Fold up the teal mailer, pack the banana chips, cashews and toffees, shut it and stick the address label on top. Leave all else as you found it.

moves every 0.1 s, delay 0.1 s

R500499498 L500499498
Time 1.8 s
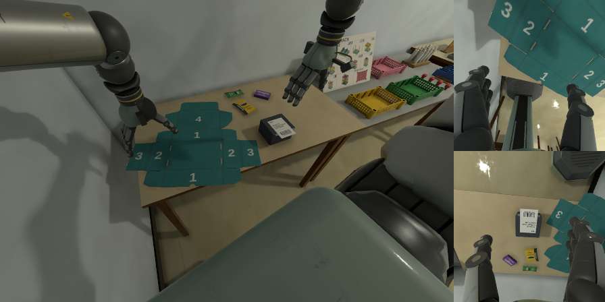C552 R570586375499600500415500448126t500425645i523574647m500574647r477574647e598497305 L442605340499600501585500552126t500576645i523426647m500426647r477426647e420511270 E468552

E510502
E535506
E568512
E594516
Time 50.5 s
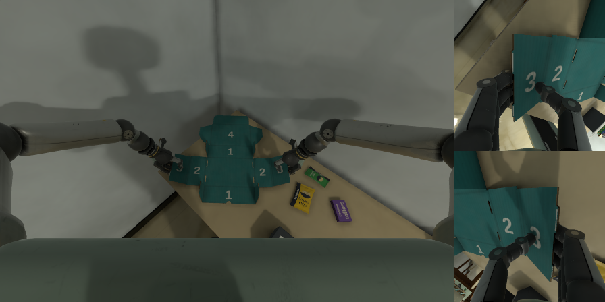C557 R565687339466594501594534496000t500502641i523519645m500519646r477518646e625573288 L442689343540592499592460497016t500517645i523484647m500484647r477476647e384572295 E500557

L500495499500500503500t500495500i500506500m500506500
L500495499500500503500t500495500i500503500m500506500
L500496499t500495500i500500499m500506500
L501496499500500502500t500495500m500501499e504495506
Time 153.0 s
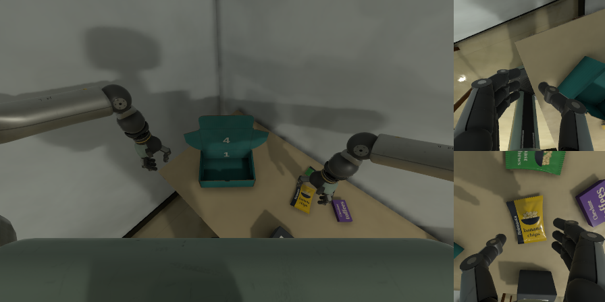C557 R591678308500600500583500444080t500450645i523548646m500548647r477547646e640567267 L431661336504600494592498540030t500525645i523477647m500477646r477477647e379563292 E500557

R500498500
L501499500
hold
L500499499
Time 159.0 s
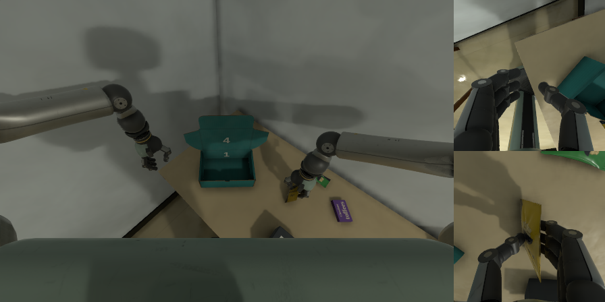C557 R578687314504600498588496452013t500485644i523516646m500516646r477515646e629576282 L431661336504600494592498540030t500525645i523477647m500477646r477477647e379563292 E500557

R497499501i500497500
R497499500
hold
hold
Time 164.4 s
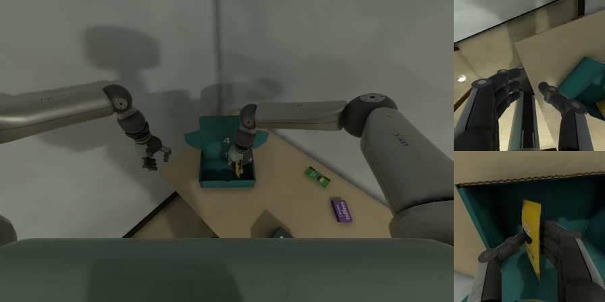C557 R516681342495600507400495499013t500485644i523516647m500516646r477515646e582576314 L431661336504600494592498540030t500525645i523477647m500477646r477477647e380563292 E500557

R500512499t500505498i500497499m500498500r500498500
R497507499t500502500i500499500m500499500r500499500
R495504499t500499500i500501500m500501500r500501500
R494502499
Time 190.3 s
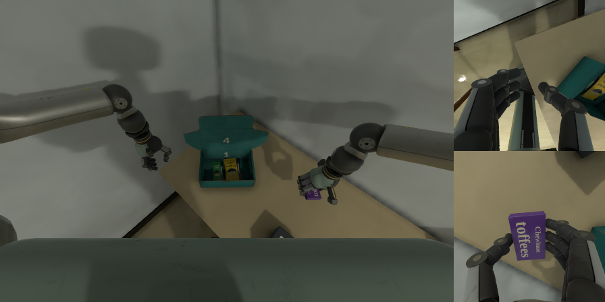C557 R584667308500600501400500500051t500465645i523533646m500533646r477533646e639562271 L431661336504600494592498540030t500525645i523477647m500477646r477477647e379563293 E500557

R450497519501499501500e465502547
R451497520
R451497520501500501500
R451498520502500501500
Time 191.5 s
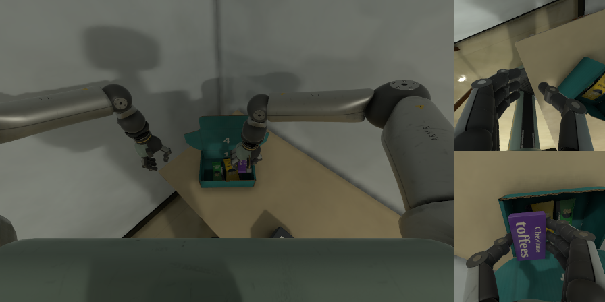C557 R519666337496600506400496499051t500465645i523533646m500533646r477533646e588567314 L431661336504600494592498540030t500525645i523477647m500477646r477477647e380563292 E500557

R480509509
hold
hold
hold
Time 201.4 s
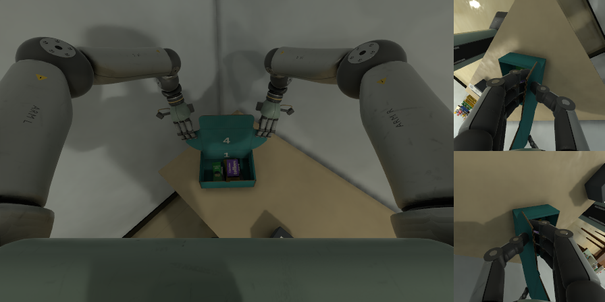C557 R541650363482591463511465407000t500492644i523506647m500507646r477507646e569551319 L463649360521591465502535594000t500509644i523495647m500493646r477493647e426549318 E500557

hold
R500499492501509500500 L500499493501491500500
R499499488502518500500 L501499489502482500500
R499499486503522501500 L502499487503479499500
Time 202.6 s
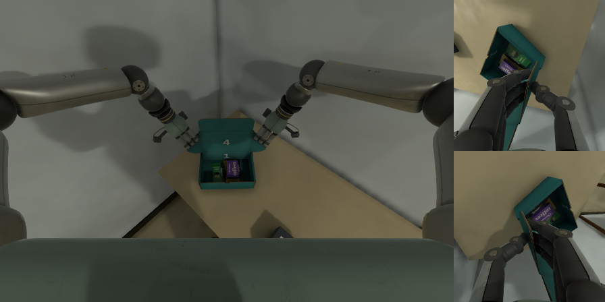C557 R540650354464593493446473420000t500492644i523505646m500507646r477508647e611558303 L465650351538593497441527576000t500509644i523496646m500494646r477493647e390557302 E500557

R494501488505522504500 L507502489504479496500
R493502489505521504500 L507502489505479496500
R493502489505521505500 L506503489505479496500
R493502489505522505500e514508485 L506503489505479496500
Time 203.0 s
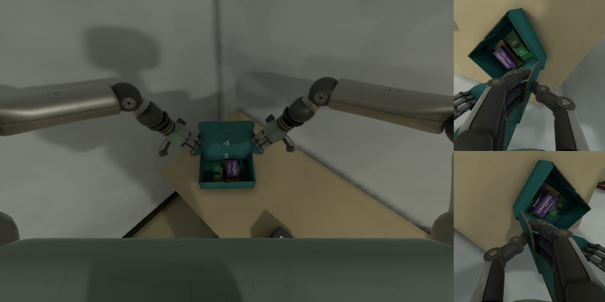C557 R537651349460591515422475443000t500492644i523505646m500506646r477508647e623564293 L468651347540590518419525552000t500509644i523496646m500494646r477492647e380562293 E500557

R493503489505522505500i500490496r500485493 L506503489505479496500i500510495r500517491
R493504489506520505500 L506504489507480495500
R494505489508520506500 L506506490508481494500
R494506489509520507500 L506506490509481493500
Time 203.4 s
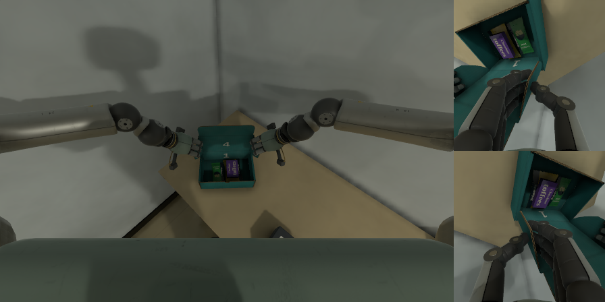C557 R534653346462586535409473468000t500492644i523505646m500507646r477509647e627569288 L470652343537585538408527528000t500509644i523496646m500494646r477492647e377568289 E500557

R494506489509519507500 L506506490509481493500
R494506489509519507500i500491496r500483491 L506507490510481494500e499520493
R494507489510518507500 L506508490511483494500
R495508490511511505500 L504509490511490496500i500509497r500519490
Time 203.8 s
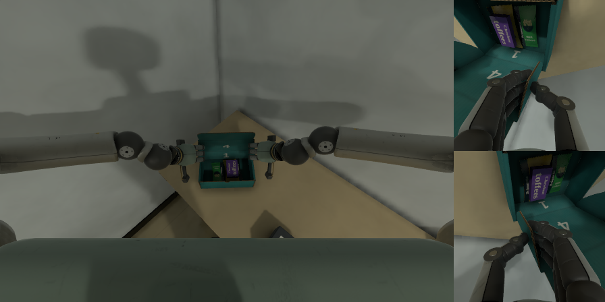C557 R532655342467578553406468488000t500492644i523504646m500507646r477509647e628575284 L473655340532577556406533508000t500509644i523497645m500493646r477491648e376574286 E500557

R498508491512504502500e504525480 L501509490512497499500e497530481
R499509491513500501500e502528478 L500510491513500501500e499532481
R500511491514499500500e498532479 L498511491514502502500e505535482
R501512491516497499500e494536479 L498513491516504503500e509538482
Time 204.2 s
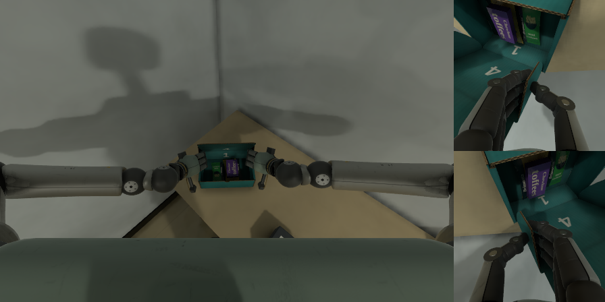C557 R530660338469565570407466491000t500492644i523505646m500507646r477508647e629589274 L474659336529564571406534507000t500509644i523496646m500493646r477492647e377590278 E500557

R501514490517495497500e491537478 L497515491517505504500e511539480
R502517491519494495500e488534481 L497516491519505506500
R502519491521494494500e485530486 L497518491521506507500
R502521492523495494500e481531489 L498520492522505506500
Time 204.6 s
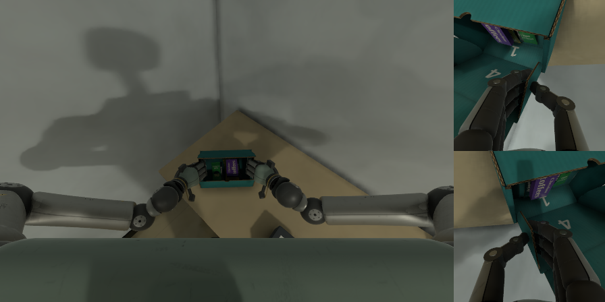C557 R531666334467548581406475477000t500492644i523505646m500507646r477508647e624603267 L473666332531548582405524522000t500509644i523496647m500493646r477492647e382604271 E500557

R501522492522496496500 L498520492521503504500e520533483
R500515494515498498500 L499513494515502503500t500480489i500511494e514523485
L499503497
hold
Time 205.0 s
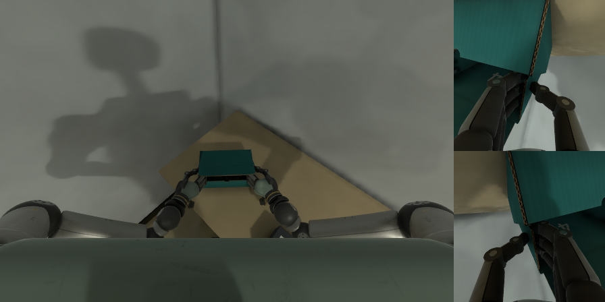C557 R532673331466529589406487468000t500492644i523505646m500507646r477508647e618612264 L473673330533529590406512531000t500508644i523495647m500493646r477493647e388613266 E500557

hold
R500499500500499499500t500517492i500492497m500489496r500487494 L499497500500500500500t500484492i500510495m500509496r500515493
R501498500t500506497i500497499m500496498r500495498 L499496500499500500500t500494498i500504499m500503499r500506498
R501498500499499499500t500499500i500500499m500500499r500501500 L499495501498500500500t500501500i500500501m500499500r500499500
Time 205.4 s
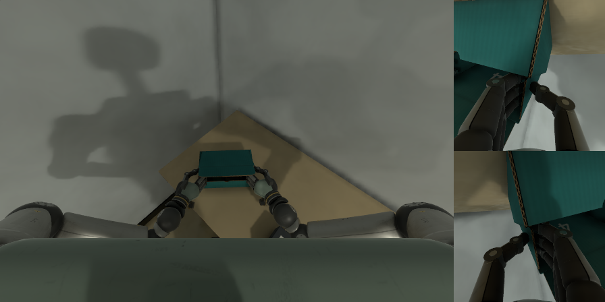C557 R532673331466530589406488468000t500492644i523506647m500507647r477508647e619612264 L473672329533529590406512531000t500508644i523494647m500493646r477492647e387613266 E500557

R500497500499499499500i500500499m500501500 L499496501498501501500i500499500
R500496500499499499500t500499500i500500499 L499496501r500500499
R500496500499499499500t500499500m500500499r500500499 L499495500499501500500t500501500i500500499m500500499r500500499
R500496500499499499500t500497499i500501499m500502499r500502499 L499495500498500500500t500503500i500499499m500498499r500498499
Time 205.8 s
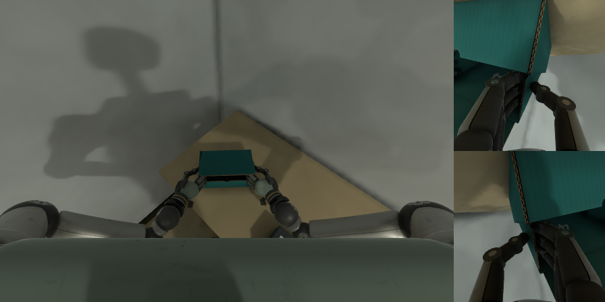C557 R532672331466532588406488468002t500490644i523508647m500509647r477511647e620610264 L473672329533532589406511531002t500510644i523492648m500490647r477490647e386611266 E500557

R500497500498499499500t500493500i500507500m500507500r500506500 L500496500498500501500t500508500i500493499m500494499r500494499
R500497500t500490501i500512500m500511500r500510500 L500497500498501501500t500510500i500489498m500489500r500490499
R499495498499499500500t500497501i500505500m500503500r500502500 L500496498498501501500t500502500i500496499m500498500r500499500
R499488488498499500500t500496501i500503500m500502500r500502500 L500489489498500500500t500503500i500497500m500498501r500499500
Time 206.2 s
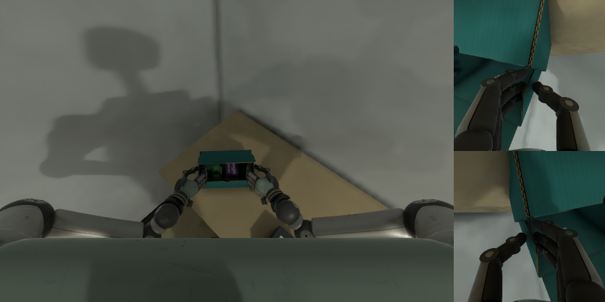C557 R532671331465535587406488467016t500483645i523516647m500517647r477517647e622608264 L473670330533535587406511531016t500517645i523484646m500483646r477483646e384609267 E500557

R500480478497499499500t500494500i500503500m500503500r500503500 L500481479498500500500t500505500i500497500m500497500r500498500
R502476472497500499500t500491500i500507500m500507500r500507500 L500478473497500500500t500509500i500493500m500493500r500493500
R505477473498500500500t500498500i500501500m500501500r500501500 L498478474497500500500t500503500i500498500m500498500r500498500
R521483482498500500500t500497500i500502500m500502500r500502500 L484482481t500504500i500497500m500497500r500496500e483484491
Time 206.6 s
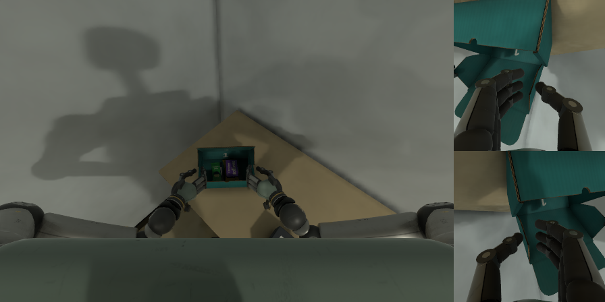C557 R532664323465539585406488467023t500479645i523519647m500520647r477520647e625606261 L473664322533538586406512531022t500521645i523481646m500481646r477482646e381608264 E500557

R537489492498500501500t500495500i500504500m500504500r500504500 L469488488499500500500t500506500i500495500m500495500r500495500e474472489
R539494499496500503500t500491500i500508500m500508500r500508500 L460491496499502501500t500509500i500491500m500491500r500491500e467458486
R532496503492499506500t500489500i500511500m500511500r500510500 L459492502498505504500t500511500i500489500m500489500r500489500
R520497505488499509500t500488500i500512500m500512500r500511500 L470489509495510508500t500512500i500488500m500488500r500488500
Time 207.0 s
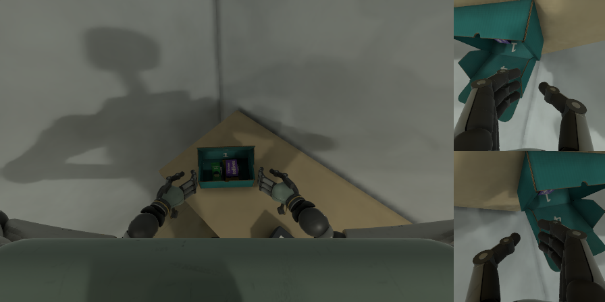C557 R547659319464543583407483468036t500472645i523525647m500526647r477526647e639588253 L459657317534542584406512533037t500528645i523474646m500473646r477474646e367590257 E500557

R510498506484499511500t500488500i500512500m500512500r500512500 L484486514492515512500t500512500i500488500m500488500r500488500
R504499507482499512500t500488500i500512500m500512500r500512500 L494485516491517514500t500513500i500488500m500488500r500488500
R502499508481499513500t500487500i500512500m500512500r500512500 L499486515491517515500t500513500i500488500m500488500r500488500
R501500507479498514500t500487500i500512500m500512500r500512500 L500486515491517515500t500513500i500488500m500488500r500488500
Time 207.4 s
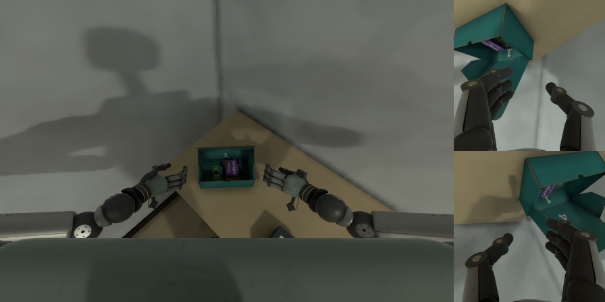C557 R551658322455554571412460474063t500459645i523540647m500540647r477539647e644575251 L452652323542557571414500551064t500542645i523460646m500459646r477460647e359570252 E500557

R500500507478498514500t500487500i500512500m500512500r500512500 L501485516491517515500t500513500i500488500m500488500r500489500
R498500508478499514500t500487500i500512500m500511500r500512500 L501486516491517516500t500513500i500489500m500488500r500489500
R498501509477499514500i500509500m500509500r500510500 L501486517490518517500i500491500r500491500
R498501510474498516500 L501485520489520518500
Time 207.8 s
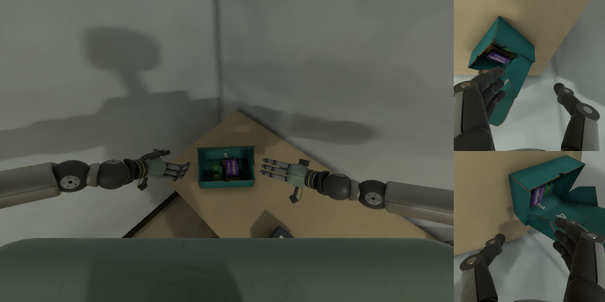C557 R550659326441562552424436490091t500445645i523554647m500554647r477554647e644570253 L453646330542575552431489571093t500556645i523446647m500445647r477446647e361563260 E500557

R497501511472498518500r500503499e494499523 L502483522488521520500
R497502512472499519500 L503482523487522521500
R497502512472499519500 L503482523487522521500e539476566
R496502510472499519500 L504481522488522521500e545472562
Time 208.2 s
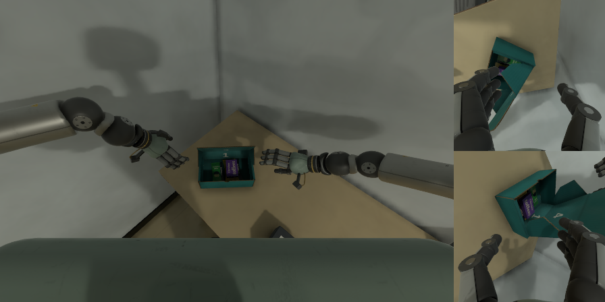C557 R549659331423559526445419519098t500441645i523557647m500557647r477558647e641572263 L452639339530592526460487591099t500559645i523442647m500442647r477442647e373555285 E500557

R496501510472498518500 L505482521488523520500e555463558
R496501510473498518500 L506484520488523520500e562455552
R495501511473499519500 L504485518490519518500e560457540
R495502510472499519500 L502491509495509510500e536476520
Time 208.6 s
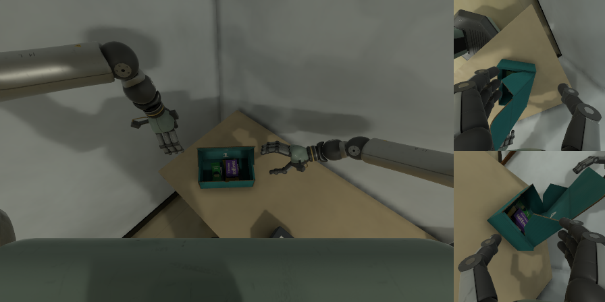C557 R547660335408540503467421552099t500441645i523557647m500557647r477558646e633580274 L453632348505600503494497600100t500560645i523442647m500442647r477442647e396538305 E500557

R495502510472499519500
R493502510473499518500
R493501508477499516500
R497500504488499509500
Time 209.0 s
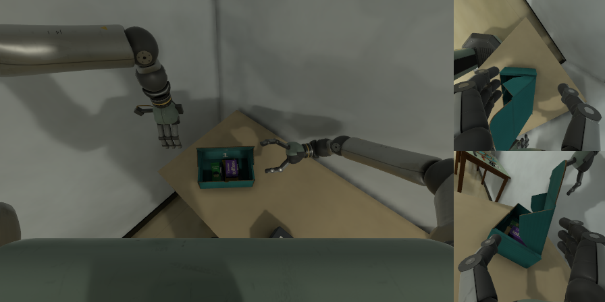C557 R544660340401511491486443581099t500441645i523557647m500557647r477558646e620594283 L453630350500600500498500600100t500560645i523442647m500442647r477442647e398536306 E500557

hold
hold
hold
hold
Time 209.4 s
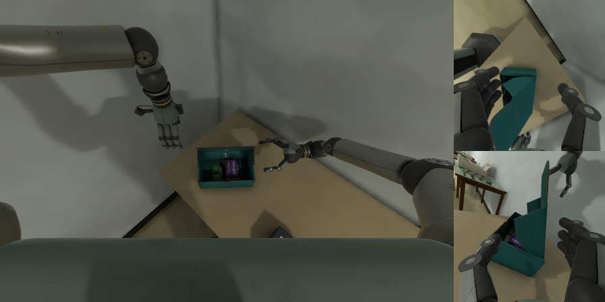C557 R544660340401505490489447584099t500441645i523557647m500557647r477558646e618595283 L453630350500600500498500600100t500560645i523442647m500442647r477442647e398536306 E500557

hold
R498500500 L498500500
R498500501
hold
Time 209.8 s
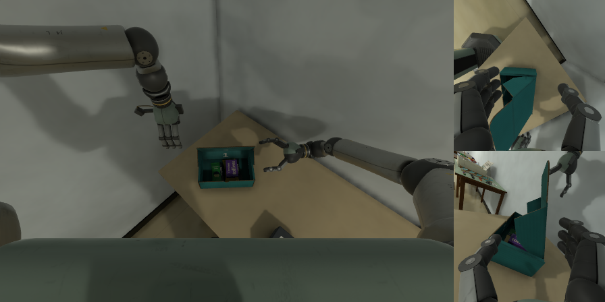C557 R544660341401505490489447584099t500441645i523557647m500557647r477558646e618595284 L453630350500600500498500600100t500560645i523442647m500442647r477442647e399536306 E500557

hold
R496499499t500501500r500499501 L503499499
R481498498498500500500t500505500i500497500m500497500r500495501 L519499501e519491509
R465497497496499500500t500506500i500496500m500496500r500495500 L537498503e534489516
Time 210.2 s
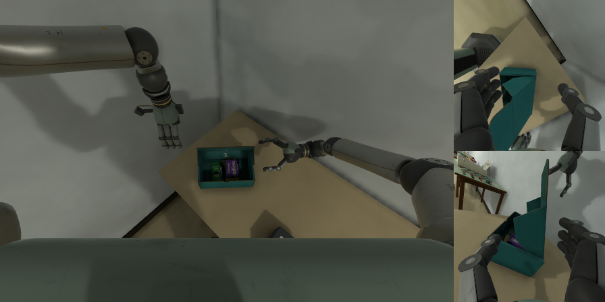C557 R543661341401506490489447584098t500442645i523557647m500557647r477558647e617596284 L455630350500600500498500600100t500560645i523442647m500442647r477442647e402535308 E500557

R463498498t500504500i500496500 L547497504e540495518
R470500498t500504500i500495500m500495500r500496500 L548498504
R482499498t500506500i500493500m500493500r500493500 L547498503e543496514
Rt500508500i500490500m500490500r500491500 L545497503500499500500e545492511
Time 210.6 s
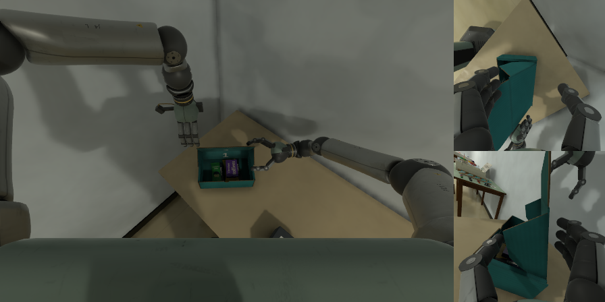C557 R528660340401505489488450586088t500447645i523552647m500552647r477552647e614598285 L475630352500600500498500600100t500560645i523442647m500442647r477442647e419532314 E500557

Rt500508500i500489500m500489500r500489500 L545497503e545495509
Rt500507500i500489500m500489500r500489500 L546497503
Rt500506500i500495500m500495500r500495500 L546498504
Rt500494500i500495500m500495500r500495500 L542498503
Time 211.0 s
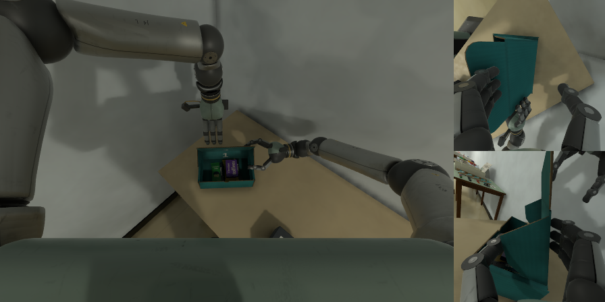C557 R528660340401505489488450586069t500454645i523540647m500540647r477540647e614599285 L495629354499600500497500600100t500560645i523442647m500442647r477442647e439532317 E500557

Rt500498500i500498500m500499500r500499500 L525499501
Rt500506499i500496499m500496499r500496499 L507499499
R498499498500499499500t500515499i500495499m500495499r500494499
Rt500516499i500494499m500494499r500494499
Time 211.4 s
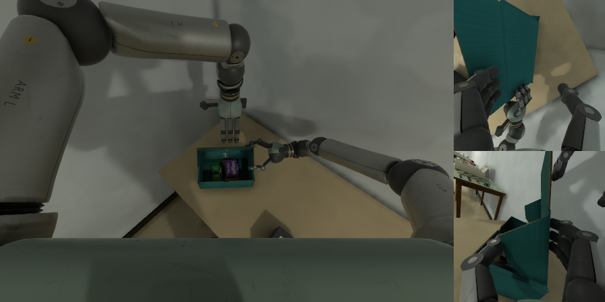C557 R527660340401505489488450586070t500452645i523539647m500539647r477539647e613599285 L504629355499600500497500600100t500560645i523442647m500442647r477442647e444532318 E500557

R499499499500500500500t500516498i500490499m500490499r500490499
Ri500488499m500489499r500489499
Rt500513499
Rm500488499r500488499
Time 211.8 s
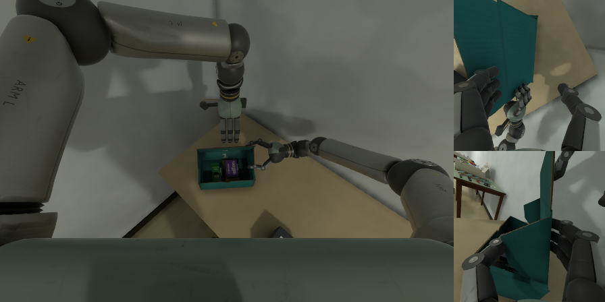C557 R528660340401505489488450586064t500457644i523539646m500539647r477539646e614599285 L505628355500600500497500600100t500560645i523442647m500442647r477442647e445532318 E500557

R499499498
R500499498
hold
hold
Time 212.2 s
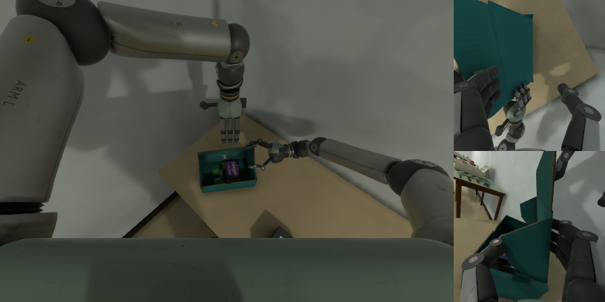C557 R528660340401504489488450586063t500457644i523538647m500538647r477538647e614599285 L504629355500600500497500600100t500560645i523442647m500442647r477442647e445532318 E500557

hold
R499501497502499499500 L499504490
R499503495505499499500 L500510481
R499503495506500499500 L500512477499500500500
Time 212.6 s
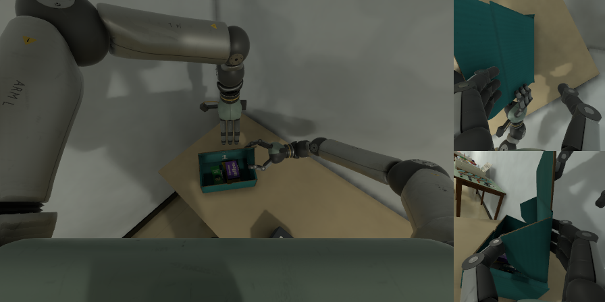C557 R528661340401505489488448584063t500457644i523538647m500538647r477538647e614599285 L504630352500600500497500600100t500560645i523442647m500442647r477442647e444533318 E500557

R499503495505500499500 L499512478498500499500
R499502496503500499500 L499515481496500499500
R498501498 L499518483493500500500
R498500499501499499500 L499521486492500500500
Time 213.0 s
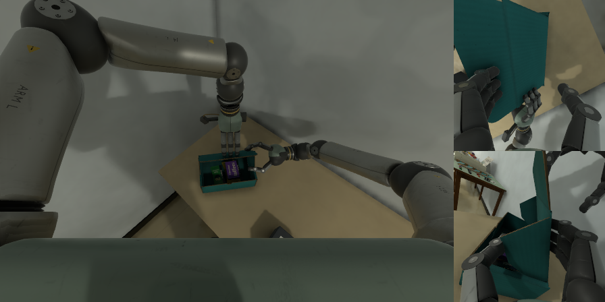C557 R528662338401505490488442581063t500456645i523536646m500537647r477537647e615599284 L505637343501600494497506600099t500560645i523442647m500442647r477445647e442538319 E500557

Rt500514499i500493499m500492499r500490498 L499524489491500500500r500496500
L498526492490500500500
R499497500499500499500 L498527495490501501500r500496500
L498526498491501501500m500499500
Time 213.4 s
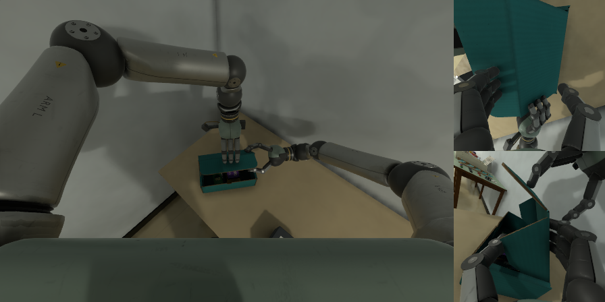C557 R528663338401505489488441580063t500455645i523535646m500536647r477537647e614599284 L505645340502598480497520598100t500560645i523442647m500442647r477443646e444544320 E500557

R500498500499500499500 L499525501491501500500r500497500
L498525503491500500500
R499498500499500499500 L498524503493500500500t500498500r500500501
L498517501497501500500t500495500r500501500
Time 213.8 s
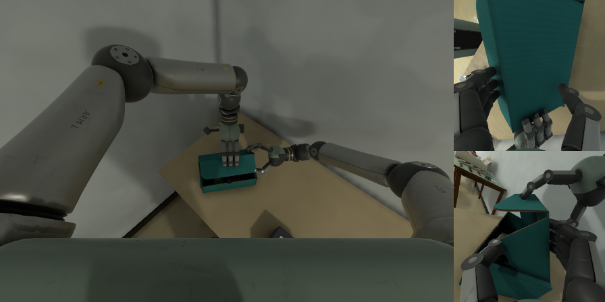C557 R527663338401505489488439579063t500456645i523535646m500536647r477538647e614599284 L505656341501593463497537593103t500559645i523437645m500438646r477439646e457555319 E500557

R500499499499500498500 L498510500i500504501r500501500
R499499498500500498500 L498506499t500497500m500503501
R499499498 L498506499t500497500
R499500498500500499500 L498505500503500500500t500495500
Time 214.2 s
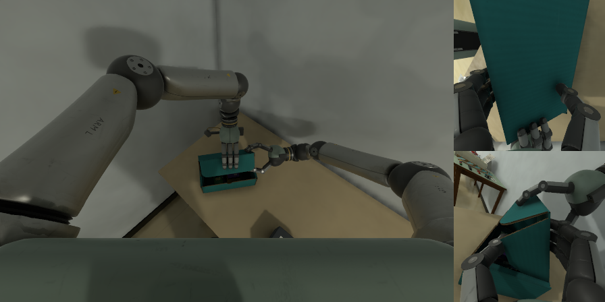C557 R528663338401506490488439578063t500456644i523536646m500537647r477538647e614599284 L505659341501593462497538592100t500555645i523436645m500438646r477439646e458557319 E500557

L499503501504500500500t500501501i500505502m500503501r500501501
R499500498501499499500 L499502502t500501501i500507502m500505501r500504501
L498502501503500499500t500495501i500511502m500509501r500507501
R499499497 L498503501504500499500t500488501i500514503m500512502r500510501
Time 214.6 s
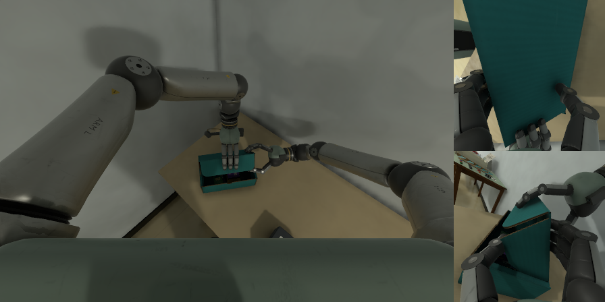C557 R528663338401506489488438577063t500456644i523536646m500537647r477538647e614599284 L505660341501593464497536593099t500555646i523436645m500438646r477440647e457557319 E500557

R499500497501500499500 Li500512502
L499501501502500500500t500491500i500511501m500509501r500507500
Lt500493500i500510501r500505500
Lt500493499i500510501m500507500r500505500
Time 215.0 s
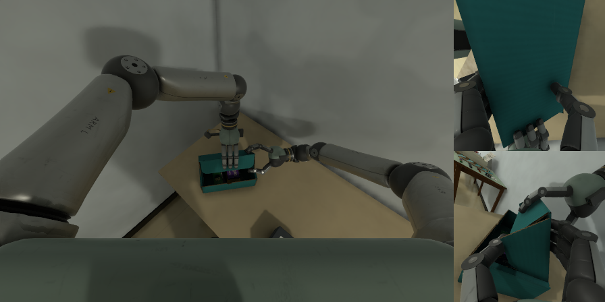C557 R528664338401506490488437577063t500456644i523537646m500537647r477538647e614599283 L505661341501594467497533594082t500546646i523444647m500446647r477448647e455557319 E500557

Lt500492499i500510501m500508500r500505500
Lt500491499i500511500m500508500r500506500
Lt500491499i500511500m500508500r500506500
Rt500510500i500494500m500493499r500492499 Lt500491499i500511500m500508500r500506500
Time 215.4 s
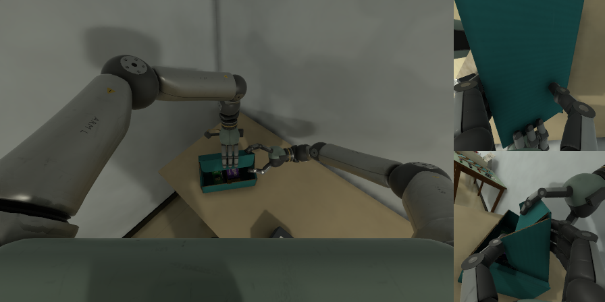C557 R528664338401506490488437577063t500456644i523537646m500537647r477538647e614599283 L505661342501595467497533594075t500543646i523448647m500450647r477453647e455557319 E500557

Rt500503500i500498500m500498500r500497500 Lt500490498i500511500m500508500r500506499
Rt500499500i500501500m500501500r500501500 Lt500489498i500511500m500508500
R498499499 Li500512500m500509499r500506499
Rt500499500r500501500 Lt500495500i500509501m500506500r500503500
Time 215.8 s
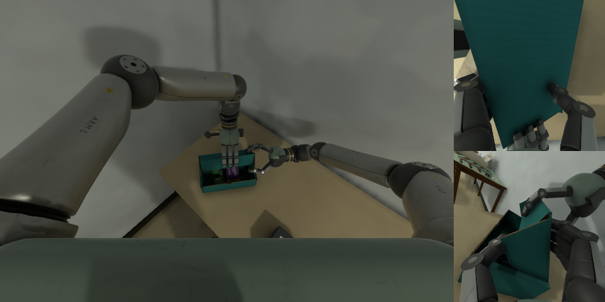C557 R528664338401506490488437577066t500455644i523538646m500539647r477539647e615599283 L505661342501595468497532595068t500540645i523452646m500455647r477457647e455557320 E500557

Rt500499500i500501500m500501500 Lt500498500i500506500m500503500r500501500
Rt500497500i500503500m500503500r500503500 Lt500499500m500501500r500499500
Rt500493500i500509500m500509500r500508500 Lt500501500i500504500r500498500
R499499499t500491500i500510500m500510500r500509500 Lt500501500m500501500
